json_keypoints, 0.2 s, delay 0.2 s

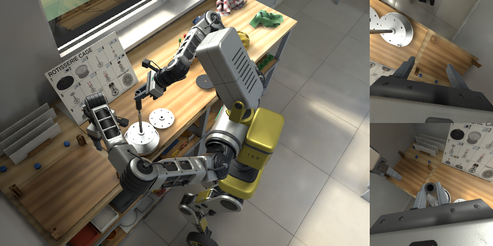R 430 68 366, 64 30 -71, 42 -91 0, 23. L 457 266 305, 0 0 -100, 0 100 0, 80. Base. Camera -8 722 1276, 19 -55 -81, -91 -42 7
{"right": {"points": [353.5, 32.0, 451.4, 421.2, 87.2, 366.3, 439.3, 48.3, 366.3]}, "left": {"points": [456.6, 265.9, 424.5, 456.5, 315.8, 304.5, 456.5, 215.8, 304.6]}, "base": [0.0, 0.0, 0.000]}

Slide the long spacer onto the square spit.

{"right": {"points": [354.9, 30.3, 425.0, 426.5, 75.6, 339.4, 435.0, 57.4, 339.2]}, "left": {"points": [456.5, 265.8, 424.6, 456.4, 315.8, 304.5, 456.4, 215.8, 304.6]}}
